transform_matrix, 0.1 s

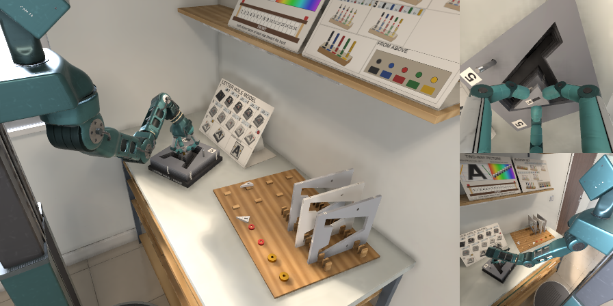R 484 359 927, 3 4 -100, -83 56 0, 24, tips 0 -21 136, 17 10 136, -18 10 136. Base. Camera 55 -792 1713, 42 72 -55, 87 -50 1
matrix: -0.562 -0.826 0.029 0.484 -0.825 0.563 0.044 0.359 -0.053 0.001 -0.999 0.927; gripper: 0.024; thumb: 0.000 -0.021 0.136; index: 0.017 0.010 0.136; middle: -0.018 0.010 0.136
base: 0.000 0.000 0.000

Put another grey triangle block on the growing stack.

matrix: -0.562 -0.826 0.030 0.484 -0.825 0.563 0.045 0.359 -0.054 0.001 -0.999 0.920; gripper: 0.010; thumb: 0.000 -0.013 0.130; index: 0.009 0.003 0.130; middle: -0.009 0.000 0.128
